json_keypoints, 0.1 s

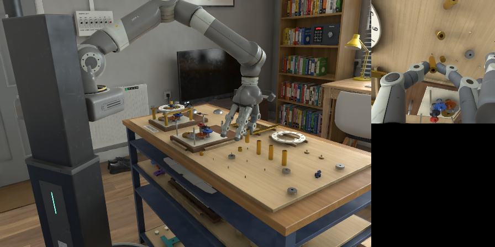R 351 -504 92, -6 2 -100, -95 29 6, 9, tips 0 -18 175, 30 109 170, 0 14 178, -30 108 169. Base. Camera -692 -810 461, 84 46 -30, 47 -88 -5
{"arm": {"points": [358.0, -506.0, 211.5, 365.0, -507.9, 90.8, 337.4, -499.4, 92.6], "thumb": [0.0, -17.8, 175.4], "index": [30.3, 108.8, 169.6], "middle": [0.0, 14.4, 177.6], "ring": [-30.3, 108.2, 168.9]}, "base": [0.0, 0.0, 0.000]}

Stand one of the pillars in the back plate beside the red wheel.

{"arm": {"points": [368.5, -482.5, 251.3, 371.1, -483.1, 130.9, 351.9, -477.7, 132.1], "thumb": [0.0, -5.1, 170.2], "index": [30.3, 105.0, 171.5], "middle": [0.0, -6.0, 168.6], "ring": [-30.3, 100.2, 173.9]}}
